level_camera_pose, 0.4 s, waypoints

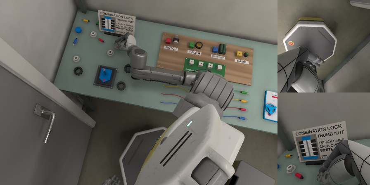R -107 1074 597, -70 67 23, 34 3 94, 0, tips 17 41 135, 18 57 136, 6 47 80, -11 43 71. L -123 1192 -96, 63 -2 78, -13 -99 9, 104, tips 9 10 133, 25 -112 135, 6 -113 135, -11 -113 131. Base. Camera 1920, 1 96 28, 100 -1 0
R473768399430567523534503594000t500500500i500500500m500500500r500500500 L469798226563498578487401509104t500500500i500500500m500500500r500500500 B500500500

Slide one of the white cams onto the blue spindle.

R476768396434567534549503587017t497486500i498518500m500501500 L469798226563499578487401509104
